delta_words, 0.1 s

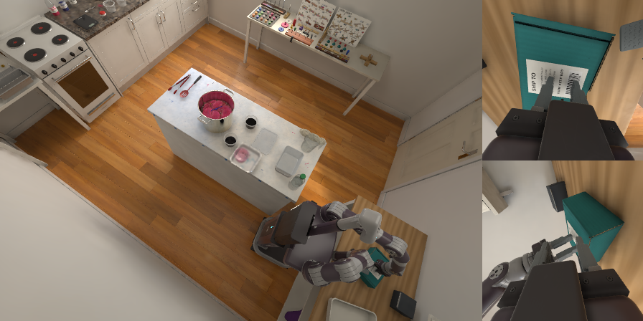R 955 1503 -138, 89 25 -39, -17 96 22, 51. L 1067 1542 -122, 4 100 -5, -62 6 78, 36. Base. Camera 1635, 7 91 40, 100 -8 0

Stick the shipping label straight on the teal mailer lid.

R left 41 up 16 near 39 tipnear 1 cw 1 open 19 L left 1 down 9 away 2 tipaway 0 B500500500
